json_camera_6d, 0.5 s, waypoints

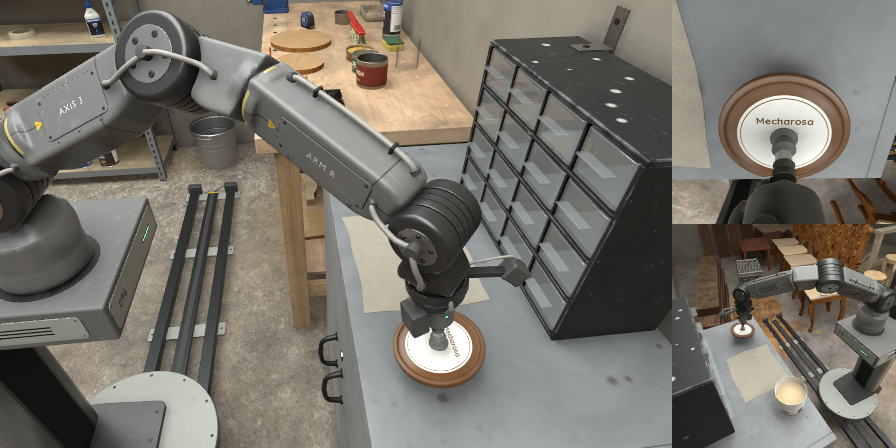R 132 153 546, 17 77 62, 36 54 -76, 0. Base. Camera 1420, -1 -77 -64
{"arm": {"position": [0.132, 0.153, 0.546], "rotation": [0.917, -0.354, 0.186, 0.361, 0.536, -0.763], "gripper": 0.000}, "base": [0.000, 0.000, 0.000]}

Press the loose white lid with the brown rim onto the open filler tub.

{"arm": {"position": [0.117, 0.044, 0.564], "rotation": [0.800, -0.599, 0.026, 0.323, 0.394, -0.861], "gripper": 0.000}, "base": [0.000, 0.000, 0.000]}
